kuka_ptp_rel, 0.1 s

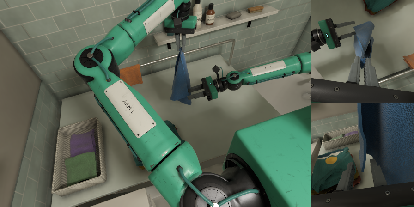R joints 75 37 -99 108 -35 3 -74, 560 64 191, 23 94 -24, 97 -23 1, 32. L joints 110 23 -89 83 108 -101 25, 615 79 417, 0 0 -100, 61 80 0, 9. Torso joints 698. Base. Camera 4 320 820, 66 -10 -74, -29 -95 -13

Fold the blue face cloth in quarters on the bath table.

L: GRIP(5.9)
